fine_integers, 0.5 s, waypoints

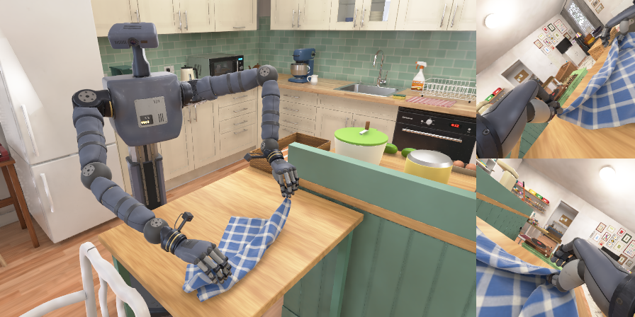R 803 -59 54, 54 35 -76, 70 31 64, 24, tips 15 27 124, 21 66 125, 4 65 125, -13 67 122, -28 67 110. L 629 300 107, 54 -9 -84, -79 30 -54, 0, tips 9 -51 121, 20 -42 123, 4 -56 128, -13 -47 121, -28 -49 109. Base. Camera 1395 -362 679, -78 48 -40, 53 85 -2
80263,-5898,5395,14360,22927,9015,2418,1508,2657,12441,2100,6637,12550,399,6514,12468,-1284,6670,12224,-2829,6705,10972,62937,30037,10689,-15521,21802,-5690,0,899,-5102,12132,2022,-4209,12260,440,-5595,12821,-1284,-4667,12137,-2796,-4905,10934,0,0,0

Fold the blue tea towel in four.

80255,-5879,5411,14355,22930,9018,3145,1515,2361,12436,2061,7046,12498,390,7014,12517,-1254,7005,12188,-2807,7114,10904,62929,30042,10694,-15524,21801,-5691,0,1779,-7180,11075,1872,-3282,11749,465,-4208,12136,-1282,-4708,12163,-2792,-4979,10932,0,-1,2
